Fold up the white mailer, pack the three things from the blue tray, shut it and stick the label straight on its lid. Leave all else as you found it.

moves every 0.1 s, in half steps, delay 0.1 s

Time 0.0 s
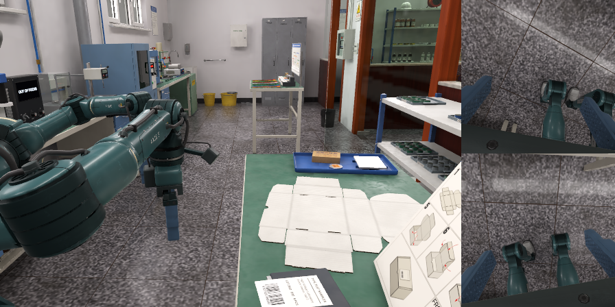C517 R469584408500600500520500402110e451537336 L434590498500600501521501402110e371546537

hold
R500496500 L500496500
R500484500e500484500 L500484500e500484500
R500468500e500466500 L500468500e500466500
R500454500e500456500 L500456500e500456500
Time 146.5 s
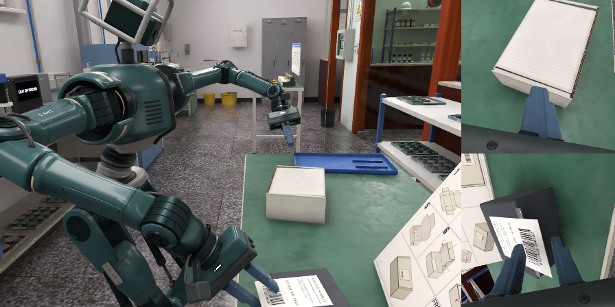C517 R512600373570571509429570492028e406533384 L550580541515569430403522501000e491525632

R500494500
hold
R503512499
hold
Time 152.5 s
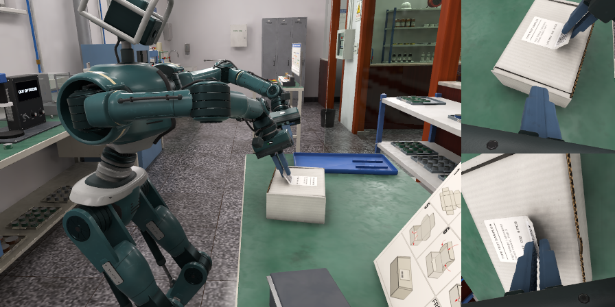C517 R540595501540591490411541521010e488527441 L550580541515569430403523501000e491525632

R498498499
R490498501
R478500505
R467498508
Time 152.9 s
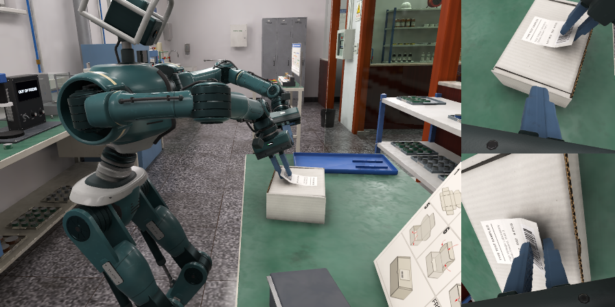C517 R539595502540591490411541521014e488527441 L550580541515569430403522501000e491525632

R465494507
R476482504500500493500
R496470500497500486486 L500504496
R530470493493500477500 L504526474
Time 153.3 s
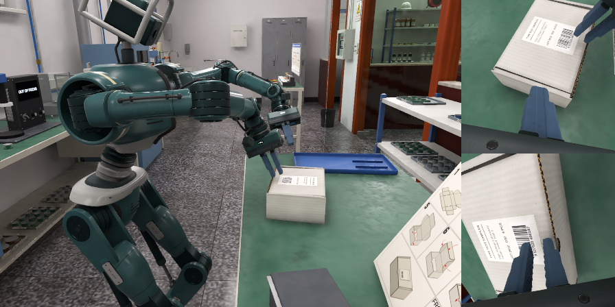C517 R533593503542590490412543521014e487525439 L550580541515569430403523501000e491525632

R558480489492500471500 L509546454
R573492484493500470500 L512546453
R573500481494500468500 L508532468
R572508483494500468500 L503518483
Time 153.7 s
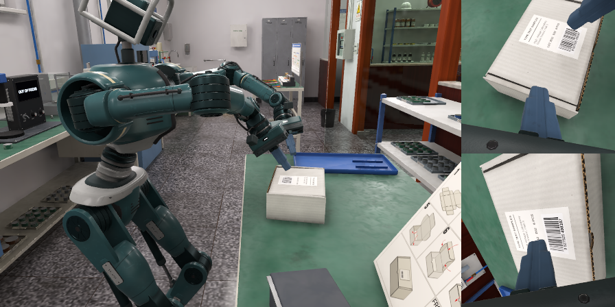C517 R543589501558580485422560518000e487523441 L551588533515570430403522501000e497526627

R569516484493500470500 L502508492
R552522488495500478500 L504510490
R533526492497500486500 L503516483
R519526495498500492500 L505522477
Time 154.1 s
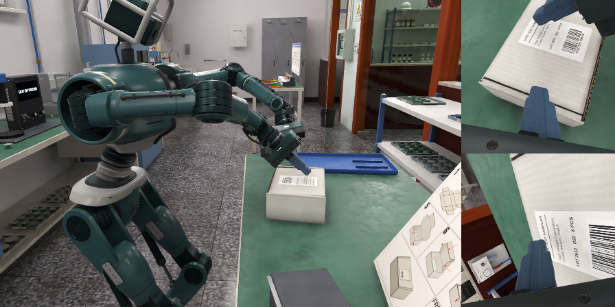C517 R557592497573565482436576515000e488527444 L552591530515569430403523501000e500527624

R511524497499500494500 L505522477
R506514499 L504514486
L500504496
hold
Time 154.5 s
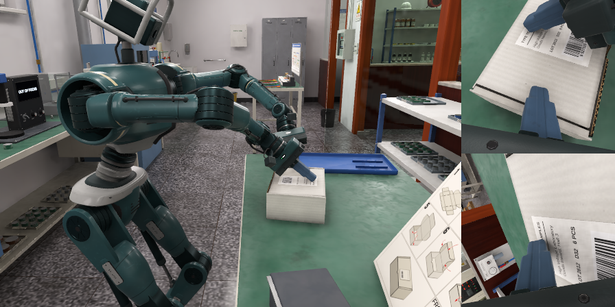C517 R560596497576562481440579514000e489531445 L553595526515569430403523501000e503528620

R500504500500500500500
hold
hold
L501502498
R500506500 L501504498
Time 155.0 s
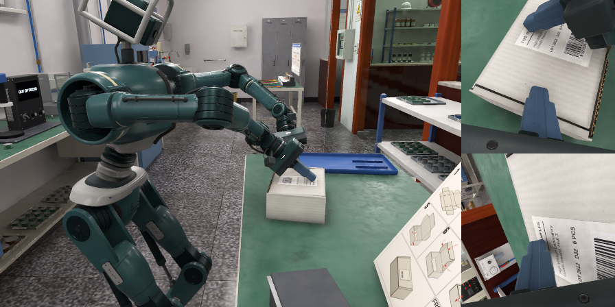C517 R560596497577561481440579514000e489531445 L553595526515569430403523501000e503528620

R500508500 L500506500
L502508501
R497508501 L502508501
R482508506 L502508501
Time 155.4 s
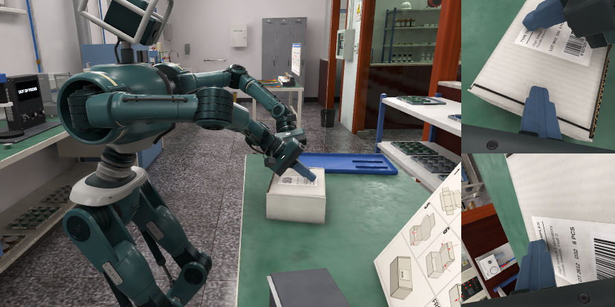C517 R560596497577561481441579514000e489531445 L553596526515569430403523501000e503529620

R464510509
R453510511
R450510512
R452510513
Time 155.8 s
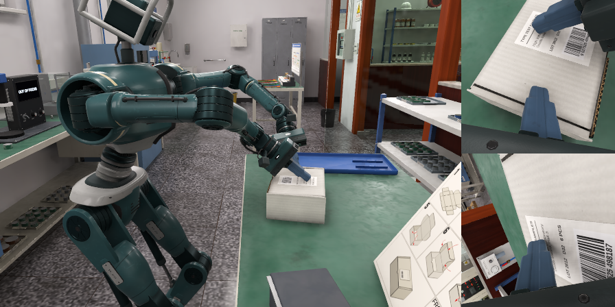C517 R555596498577560480442580514000e489531444 L553596526515569429403523501000e503529620

R452510513
R450510512
R450510512
R453510511
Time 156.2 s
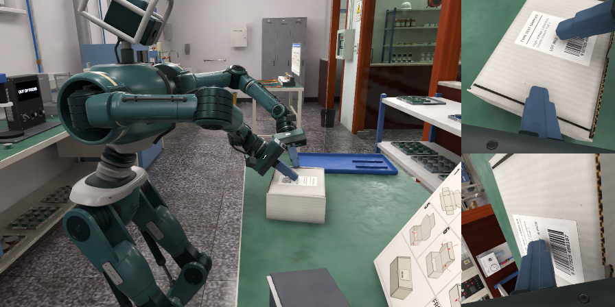C517 R546596500578560481442580514000e489531444 L553596526515569429403523501000e503529620

R455508512
R469508509
hold
hold
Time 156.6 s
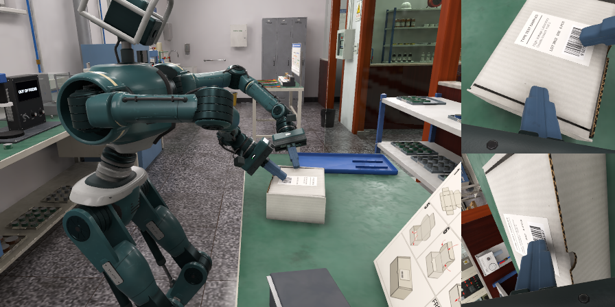C517 R539596502578560481442580514000e489531445 L553596526515569429403523501000e503529620

hold
R489468503501498503540 L495476532503500499540
R482432503501498503540 L490444562503500499540
R483416494499500502540 L485428570500500500540
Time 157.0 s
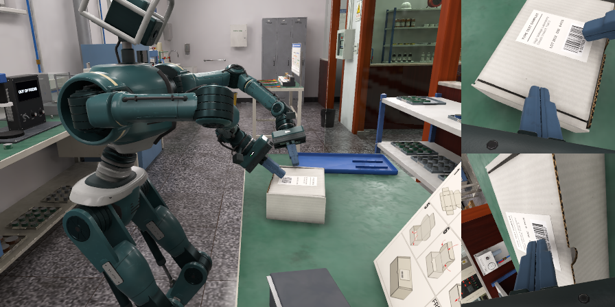C517 R537592502577561481441579514004e489530444 L552592530515570430403523501004e501528622

R482426480499500502540 L484436561500500500540
R479442454500500500540 L486452545500500500540
R471456428500502500534 L487466532500500500534
R466466411 L488476523
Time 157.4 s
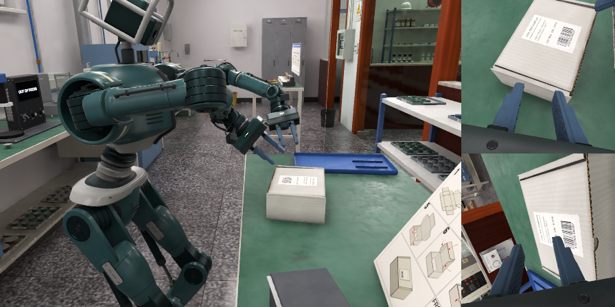C517 R533577495577561481440579514040e485520437 L549580542516570430403523501040e490527633

R464470405500500500500 L490482517
R464474403e433474407 L491484515
R463474400 L490484517
R464474403 L490484517
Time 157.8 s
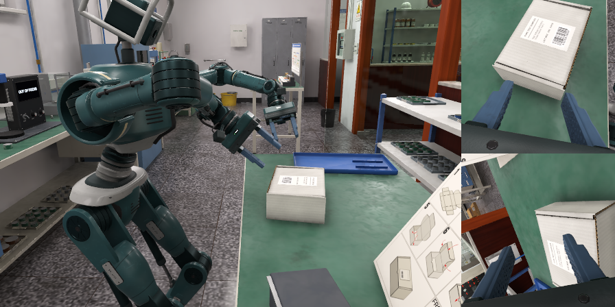C517 R525570474577561481440579514060e473514417 L546576546516570430403523501061e485527637

R464474403 L491486515
R464474403 L491486515
R467476409e385506431 L491486515
R480486445 L495490509e490496505
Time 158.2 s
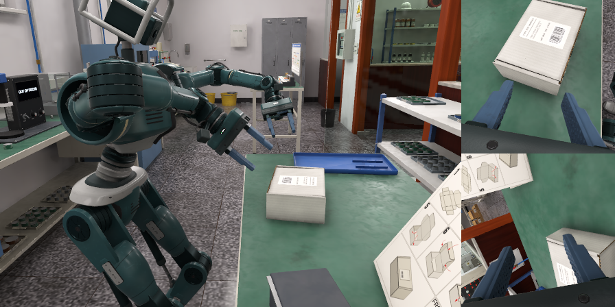C517 R517564453577561481440579514060e451513397 L544572550516570430403523501061e481527639

R494496482
R501502498
hold
hold
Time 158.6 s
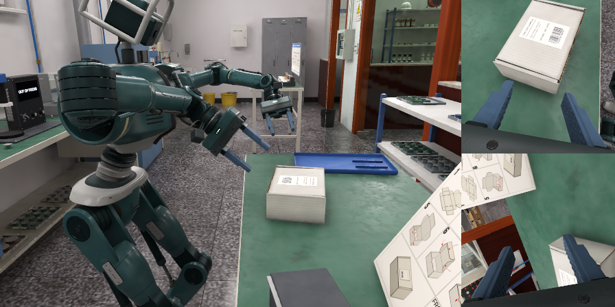C517 R515563448577561481440579514060e442514392 L544572550516569430403523501061e480527640

hold
R501500498
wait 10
L499500502
hold
L500500500
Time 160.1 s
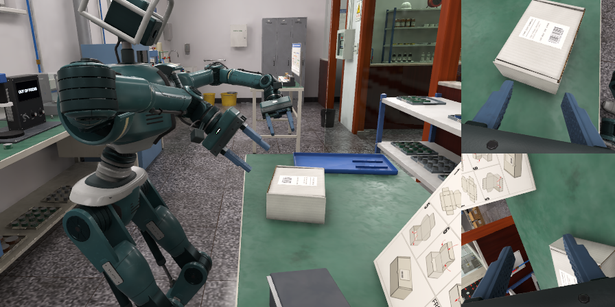C517 R515563448577561481440579514060e442514392 L544572550516570430403523501061e480527640

hold
hold
hold
hold
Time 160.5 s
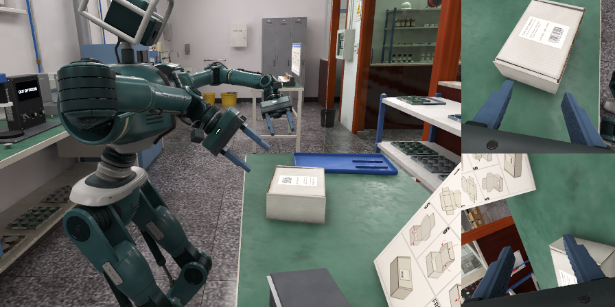C517 R515563448577561481440579514060e442514392 L544572550516569430403523501061e480527640

done
